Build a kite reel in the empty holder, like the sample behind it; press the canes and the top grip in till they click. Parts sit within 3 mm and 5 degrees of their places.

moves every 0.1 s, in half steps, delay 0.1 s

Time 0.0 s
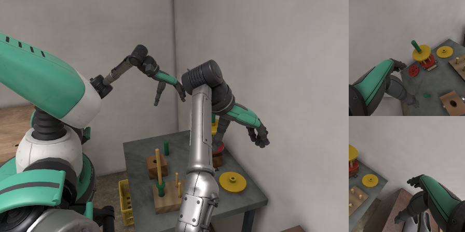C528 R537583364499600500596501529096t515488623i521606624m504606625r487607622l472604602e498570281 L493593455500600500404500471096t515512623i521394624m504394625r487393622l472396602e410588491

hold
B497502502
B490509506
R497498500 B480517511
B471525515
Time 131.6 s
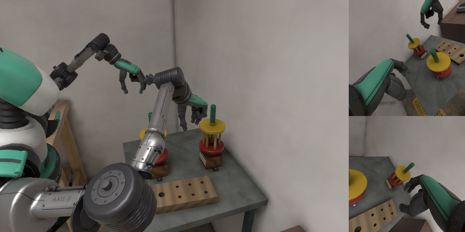C528 R511595411500600500565500576040t515519624i524574625m507575625r490540566l479539560e477571313 L455583464500600501400500496047t515484625i524423625m506423626r490460566l478461560e366575502

hold
hold
hold
hold
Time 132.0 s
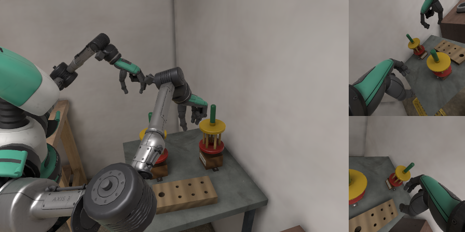C528 R511595411500600500565500576040t515519624i524574625m507575625r490540566l479539560e477571313 L455583464500600501400500496047t515484625i524423625m506423626r490460566l478461560e366575502

done
